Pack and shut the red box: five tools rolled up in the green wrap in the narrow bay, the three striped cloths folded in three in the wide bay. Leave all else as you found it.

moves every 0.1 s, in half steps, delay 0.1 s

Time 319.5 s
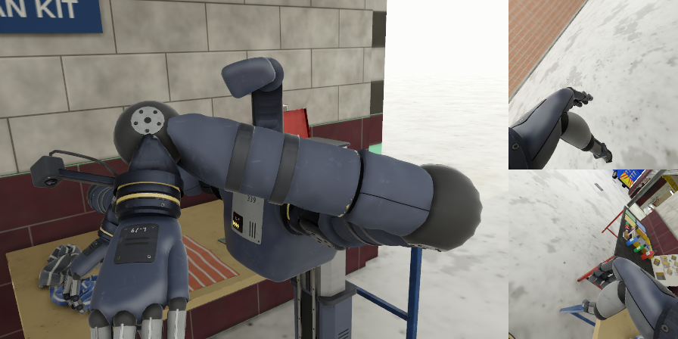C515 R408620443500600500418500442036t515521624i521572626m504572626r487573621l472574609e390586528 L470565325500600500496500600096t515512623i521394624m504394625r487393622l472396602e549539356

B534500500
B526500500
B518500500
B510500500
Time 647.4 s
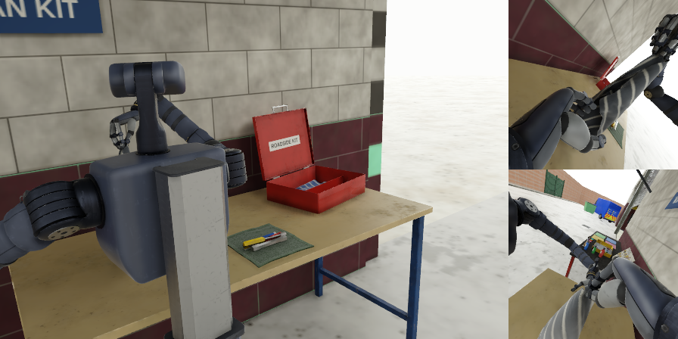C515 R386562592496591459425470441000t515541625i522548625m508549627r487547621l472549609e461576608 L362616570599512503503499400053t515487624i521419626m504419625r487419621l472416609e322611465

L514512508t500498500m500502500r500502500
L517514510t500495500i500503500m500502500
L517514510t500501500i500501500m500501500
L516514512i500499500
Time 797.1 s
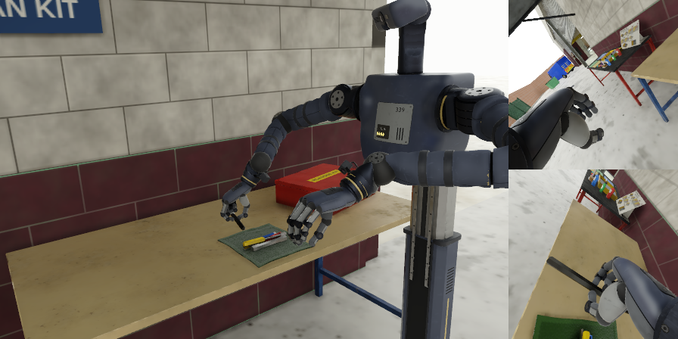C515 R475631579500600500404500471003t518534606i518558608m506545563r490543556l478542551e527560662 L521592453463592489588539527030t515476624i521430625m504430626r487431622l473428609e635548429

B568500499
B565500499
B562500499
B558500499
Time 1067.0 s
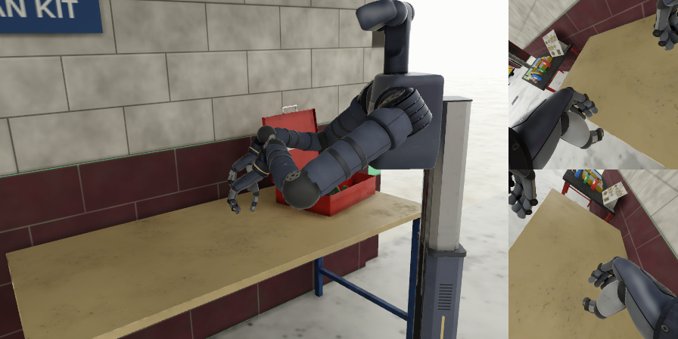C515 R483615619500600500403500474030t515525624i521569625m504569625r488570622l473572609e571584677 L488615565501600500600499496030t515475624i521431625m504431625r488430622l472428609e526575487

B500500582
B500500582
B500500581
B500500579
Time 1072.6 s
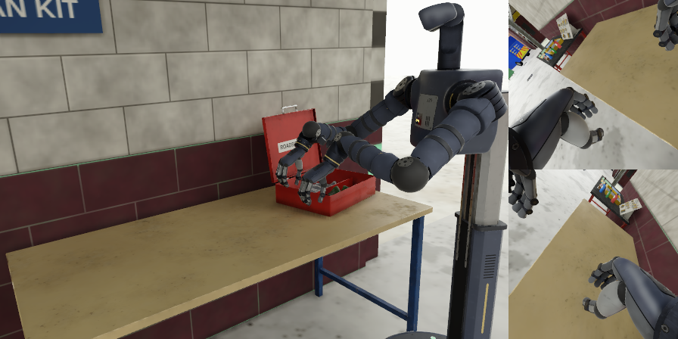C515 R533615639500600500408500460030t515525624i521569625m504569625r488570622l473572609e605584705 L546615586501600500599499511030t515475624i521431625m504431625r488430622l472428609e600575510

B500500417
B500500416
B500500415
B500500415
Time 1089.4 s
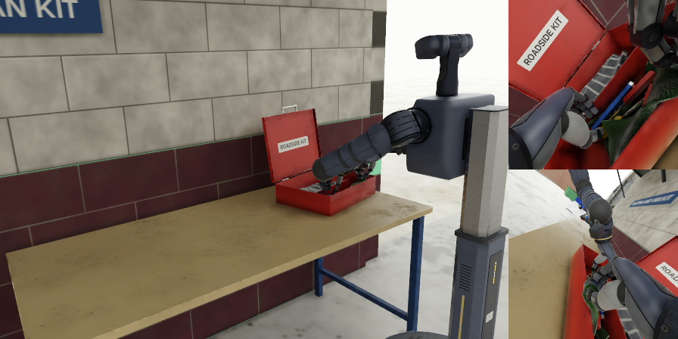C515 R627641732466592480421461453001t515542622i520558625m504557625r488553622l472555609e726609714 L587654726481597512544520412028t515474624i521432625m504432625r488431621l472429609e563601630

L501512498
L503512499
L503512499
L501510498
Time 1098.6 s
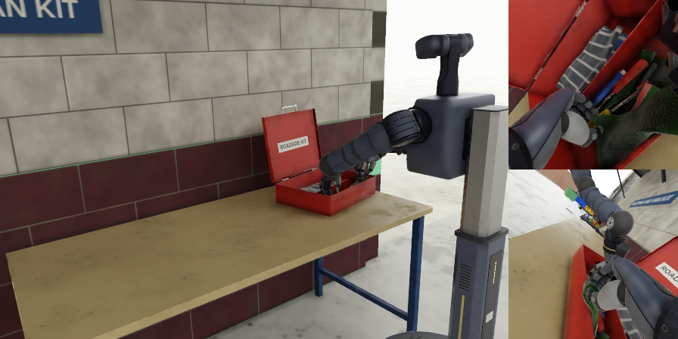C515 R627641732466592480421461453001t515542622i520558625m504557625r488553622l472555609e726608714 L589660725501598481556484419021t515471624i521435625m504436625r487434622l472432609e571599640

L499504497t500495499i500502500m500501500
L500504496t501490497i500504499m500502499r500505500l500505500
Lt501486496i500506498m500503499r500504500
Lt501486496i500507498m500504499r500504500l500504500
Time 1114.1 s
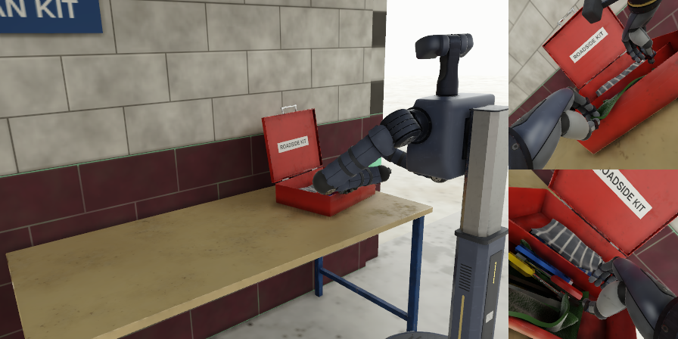C515 R613649753489599510427485567033t515523624i521571625m504571625r488570622l473573609e702627694 L599647697469588536557548433000t516455622i520442625m504444624r487447622l472446609e562610616

R493526500506496506500t500506499i500496499m500498499
R496520500t499500500i500499500m500499500
R497512501501498503500t500499500i500501500
hold
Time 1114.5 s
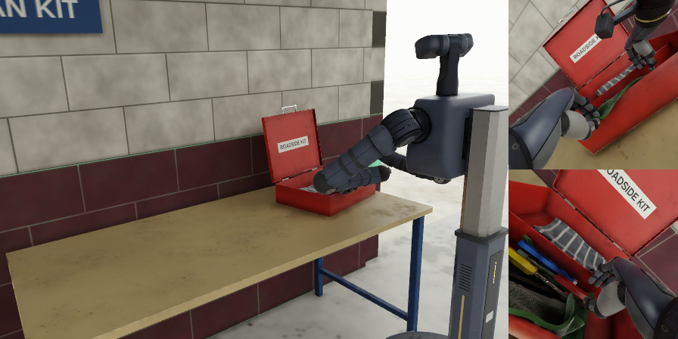C515 R611654753486598512426481564027t515526624i521568625m504569625r488570622l473572609e704629692 L599647697469588536557548433000t516455622i520442625m504444624r487447622l472446609e562609616

hold
hold
R501502498
R500506500
R500510500
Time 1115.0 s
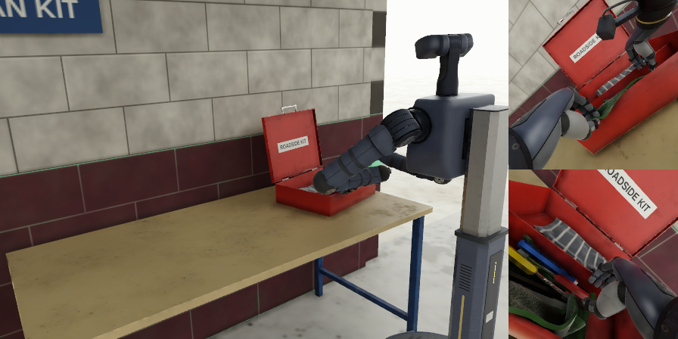C515 R611655753485598512426481564030t515525624i521570625m504569625r488570622l473572609e704629692 L599647697469588536557548433000t516455622i520442625m504444624r487447622l472446609e562610616

R498510499
R498512499
R498512499
R498512499
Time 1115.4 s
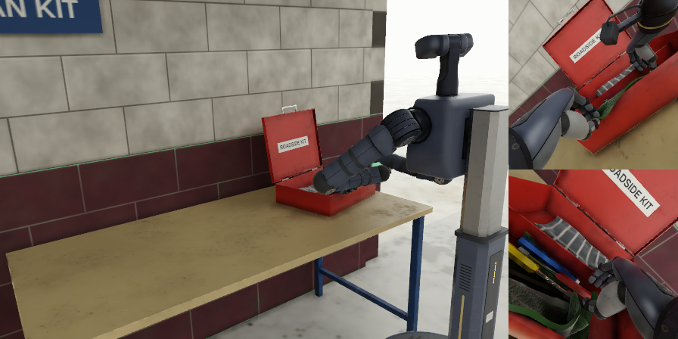C515 R611657753485598512426481564030t515525624i521570625m504569625r488570622l473572609e704629691 L599647697469588536557548433000t516455622i520442625m504444624r487447622l472446609e562609616

R498510499m500501500
R500510500
R500512500
R497514501m500503501
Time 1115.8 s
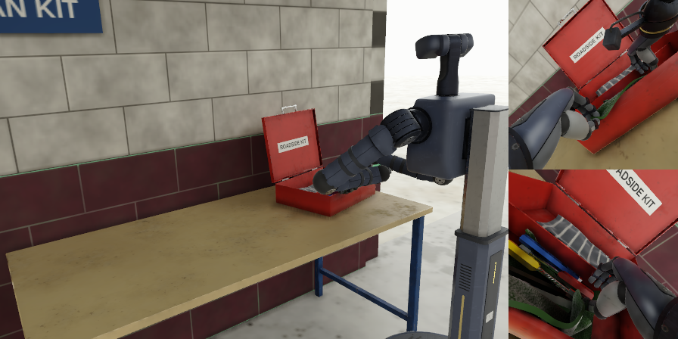C515 R611659752485598513426480564029t515525624i521570625m504567625r488570622l473572609e704629690 L599647697469588536557548433000t516455622i520442625m504444624r487447622l472446609e562609616

R497514501500500500500
R497514501
R499498502m500505501
Rm500506501
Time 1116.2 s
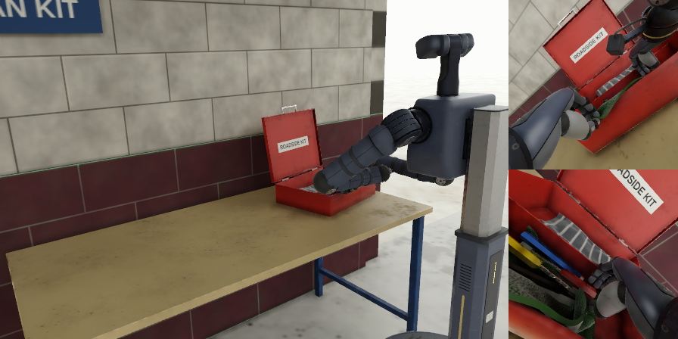C515 R611661752484598513426480564028t515525624i521570625m504567625r488570622l473572609e704630690 L599646696469588536557548433000t516455622i520442625m504444624r487447622l472446609e562609616

hold
hold
Rm499506501
hold
R498500503502500501500
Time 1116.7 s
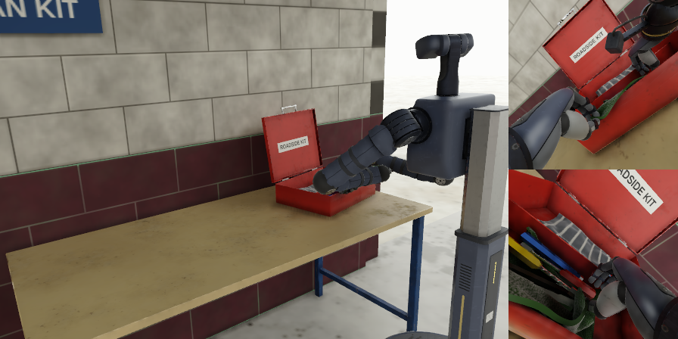C515 R611660752485598513426480564029t515525624i521570625m504568625r488570622l473572609e704630690 L599647696469588536557548433000t516455622i520442625m504444624r487447622l472446609e562610616

R498504503504502505500m500506501
R499508502506504506500
R499510502506504506500
R499508502504502505500m499506501
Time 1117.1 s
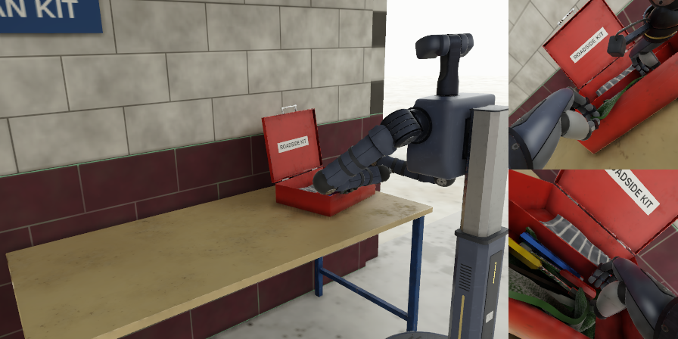C515 R611661752482597516427476564030t515525624i521570625m504569625r488570622l473572609e705631688 L599646696469588536557548433000t516455622i520442625m504444624r487447622l472446609e562609616

hold
hold
R498502503m500504501
Rt500507500i500493500m500493500r500494500l500495500
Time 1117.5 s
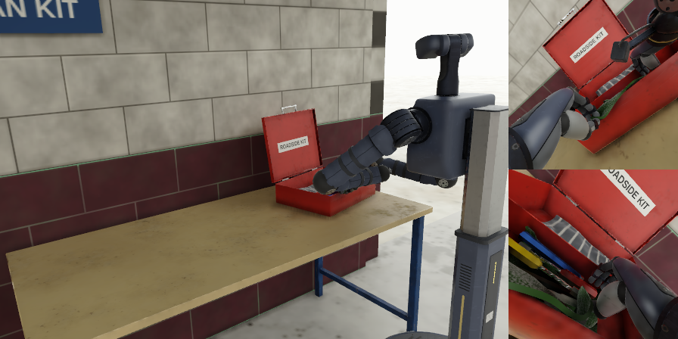C515 R611662752480596519429473564030t515525624i521570625m504571625r488570622l473572609e706632686 L599647696469588536557548433000t516455622i520442625m504444624r487447622l472446609e562609616

Rt500502500i500499500m500499500r500495500
Rt501512498i500495499m500496499r500495500l500495500
Rt502522493i499489497m500494498r500496500l500496500
Rt503528489i499485495m500492497
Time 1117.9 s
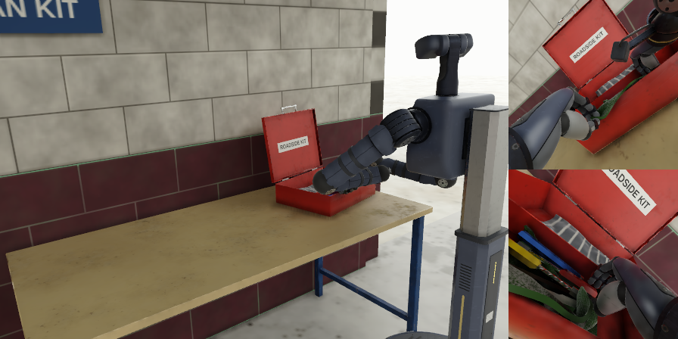C515 R611662752480596518429473565017t516533623i521565625m504566625r488564622l473566609e706632686 L599647697469588536557548433000t516455622i520442625m504444624r487447622l472446609e562610616

Rt501515494i499490497m500495498
Rt500502500i500496499m500498500r500498500l499497500
Rt499494503i500499500m500501501
Rt499490504i500502501m500502501l500499500
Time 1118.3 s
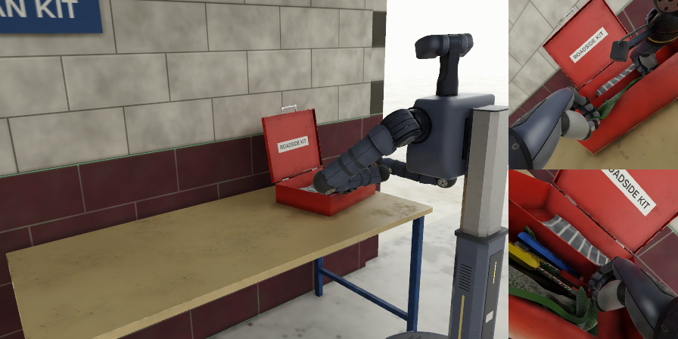C515 R611662752480596518428473565000t517548618i520558623m504560623r488561622l472563609e705631687 L599647697469588536557548433000t516455622i520442625m504444624r487447622l472446609e562609616

Rt499490504i500501501m500501501r500498500l500499500
Rm500500501r500497500l500497500
Rt500498501
Ri500499500m500499500
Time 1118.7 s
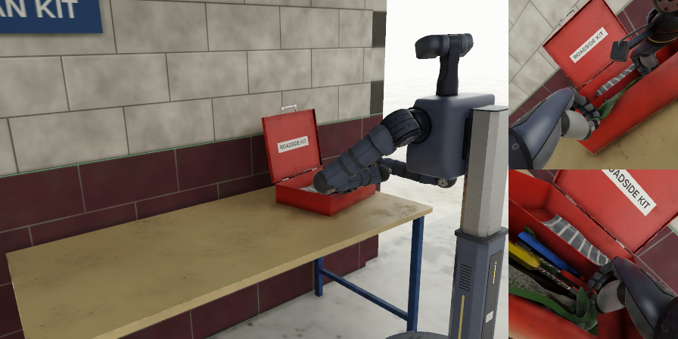C515 R611662752480596518428473565008t516538622i520560624m504562625r488558622l472560609e705631687 L599647697469588536557548433000t516455622i520442625m504444624r487447622l472446609e562610616

hold
Rt500501500m500499500
R500500500i500499500
Rm500499500r500499500
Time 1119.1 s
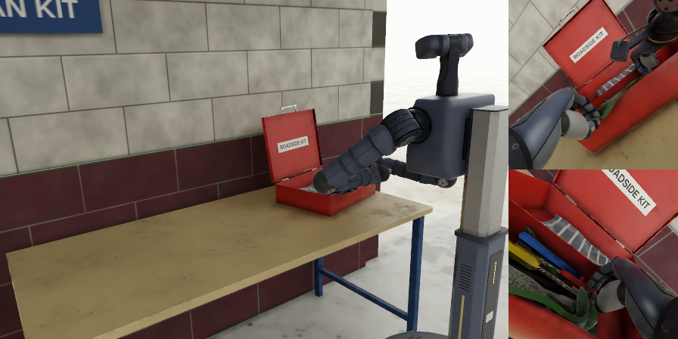C515 R611662752480596518428473565007t516539622i520560624m504561625r488557622l472559609e705631687 L599647697469588536557548433000t516455622i520442625m504444624r487447622l472446609e562609616

Ri500498500l500499500
Rm500498500
Rt500501500
Rr500499500
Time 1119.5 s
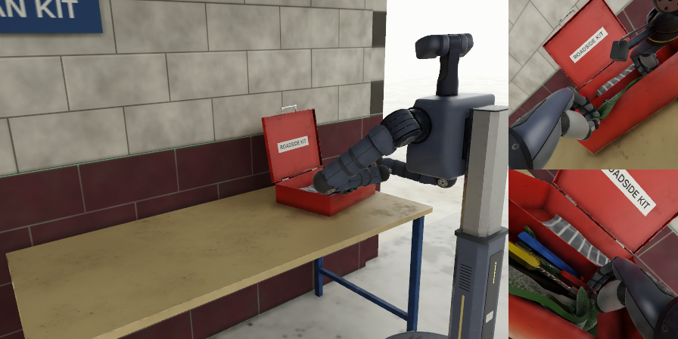C515 R611662752480596518428473565005t516539622i520559625m504560625r488556622l472558609e705631687 L599647697469588536557548433000t516455622i520442625m504444624r487447622l472446609e562609616

Rt499494502i501502501m500500501r500504500l500505500
hold
Ri501502501
hold
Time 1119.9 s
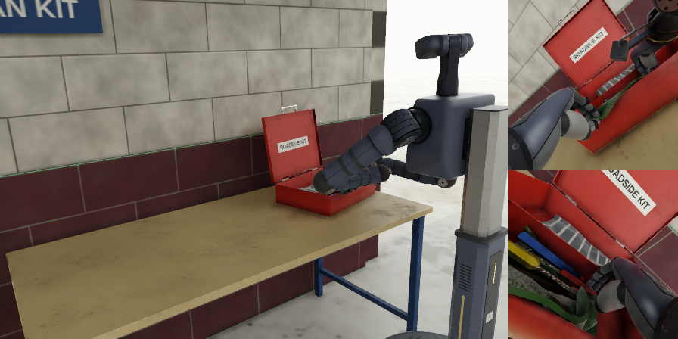C515 R611662752480596518428473565011t515534624i521560626m504561626r488560622l472562609e705631687 L599647697469588536557548433000t516455622i520442625m504444624r487447622l472446609e562609616

Ri500501500m501499499
hold
hold
hold
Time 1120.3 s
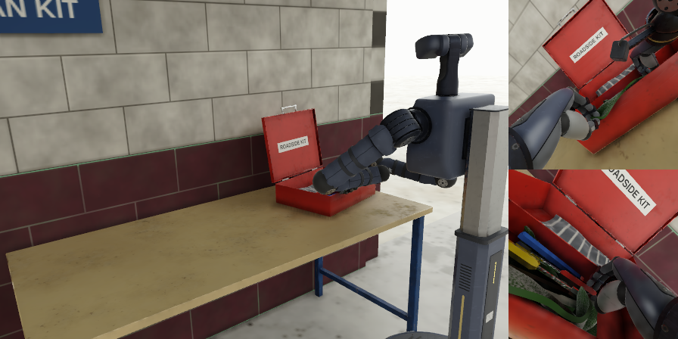C515 R611662752480596518428473565013t515533624i521561626m505561625r488560622l472563609e705631687 L599647697469588536557548433000t516455622i520442625m504444624r487447622l472446609e562609616

Ri499499500
hold
Rm499499500
hold
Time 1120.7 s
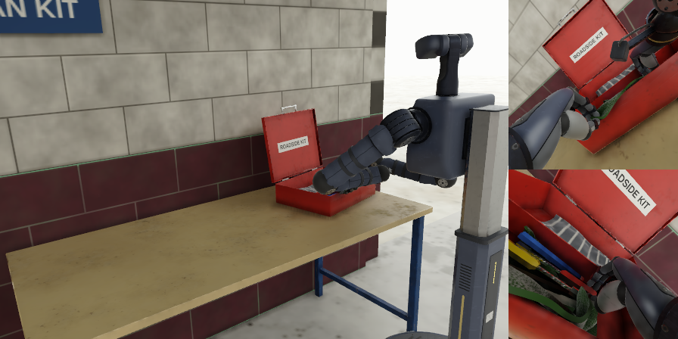C515 R611662752480596518428473565013t515533624i521561626m505561625r488560622l472563609e705631687 L599647697469588536557548433000t516455622i520442625m504444624r487447622l472446609e562609616

Ri500499499m499499499
hold
Rm500499500
Ri501499500
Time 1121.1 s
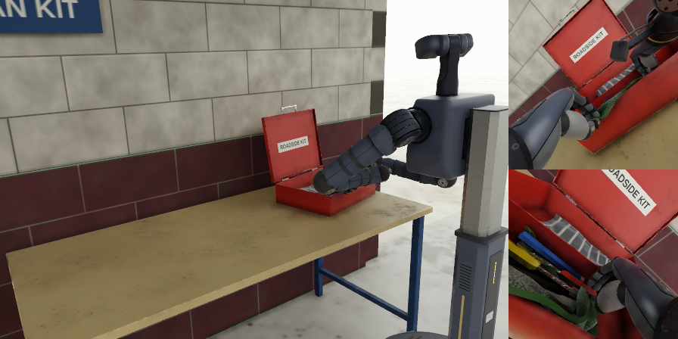C515 R611662752480596518428473565012t515533624i521561625m503560625r488560622l472563609e705631687 L599647697469588536557548433000t516455622i520442625m504444624r487447622l472446609e562609616

Rt500494500i501505500m501505500r500506500l500505500
Rt500493500i501508500m501508500r500507500l500507500
Ri500508500m501508500
Ri500503500m500504500
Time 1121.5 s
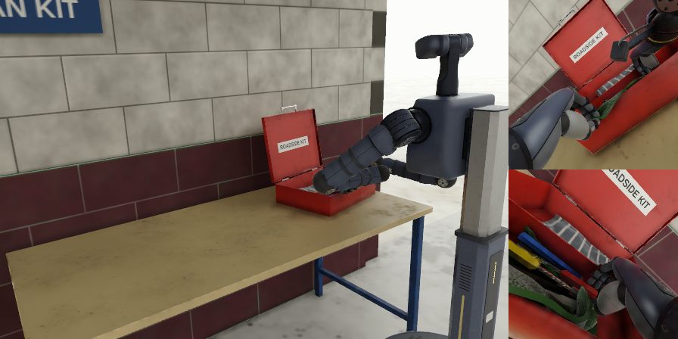C515 R611662752480596518428473565023t515528624i522566625m504566625r488566622l473569609e705631687 L599647697469588536557548433000t516455622i520442625m504444624r487447622l472446609e562610616

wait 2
Rm500501501
hold
R499500502498500499500m499501501
R497502501496500495500
R497506501492502490500
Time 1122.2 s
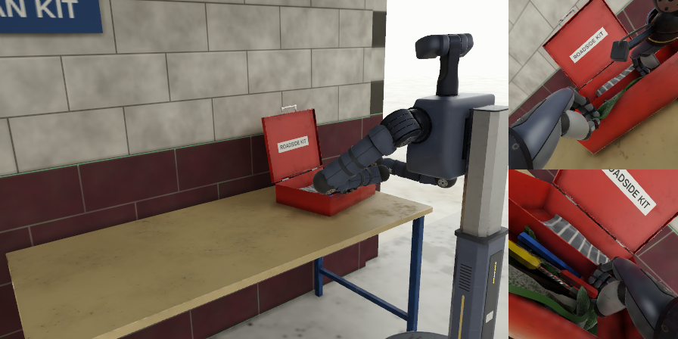C515 R611662752480596518428474565026t515526624i522568625m504567625r488567622l473570609e705631687 L599647697469588536557548433000t516455622i520442625m504444624r487447622l472446609e562609616

R497508501488502488500
R498510503488500486500e488484528
R498510503488500486500e491480534
R500512504486500485500m501505501e491480532
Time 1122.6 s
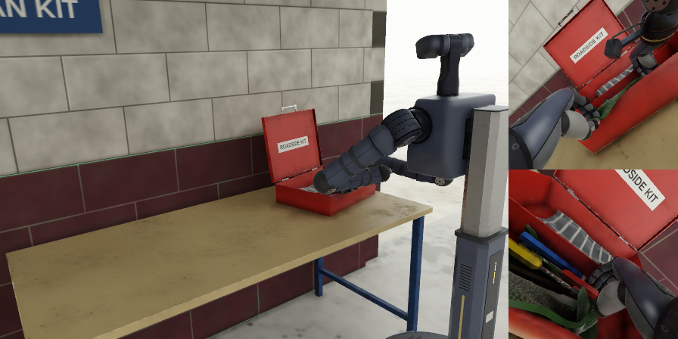C515 R611662752487598512427482567025t515526624i522568625m503565625r488567622l473570609e703629690 L599646696469588536557548433000t516455622i520442625m504444624r487447622l472446609e562609616

R500514504486500485500e483482525
R498516503486500485500m501506501e482486519
Rm500507501
Rm500508501
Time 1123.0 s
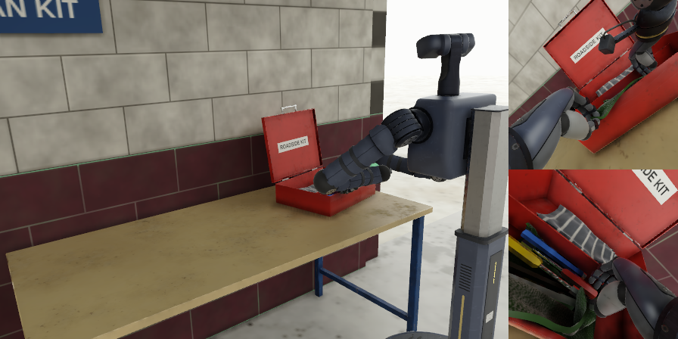C515 R612661752495600506427492568025t515526624i522568625m504564625r488567622l473570609e701626695 L599646696469588537557548433000t516455622i520442625m504444624r487447622l472446609e562609616

hold
Rm500509501
hold
Rm500509502
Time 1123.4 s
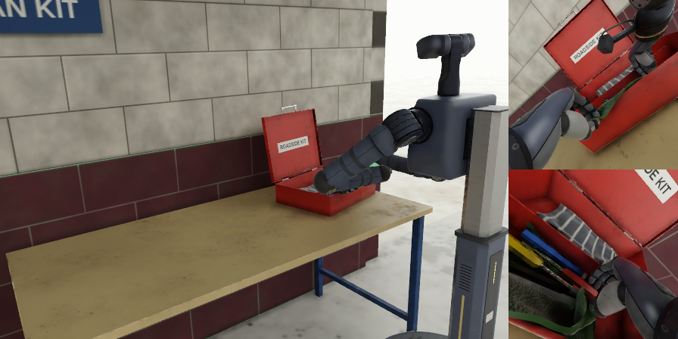C515 R612662751495600505427493568025t515526624i522568625m504565625r488567622l473570609e701626695 L599646696469588537557548433000t516455622i520442625m504444624r487447622l472446609e562610616

Rm500510502
hold
Rm500510501
hold
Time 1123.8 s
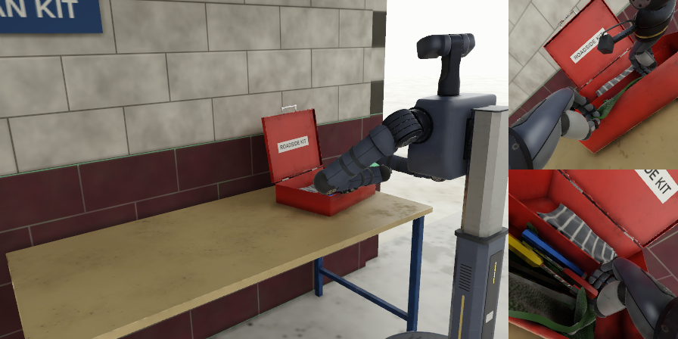C515 R612662751495600505427493568026t515526624i522568625m504566625r488567622l473570609e701627695 L599646696469588537557548433000t516455622i520442625m504444624r487447622l472446609e562610616

Rm500511501
R494518506m500511502
hold
hold
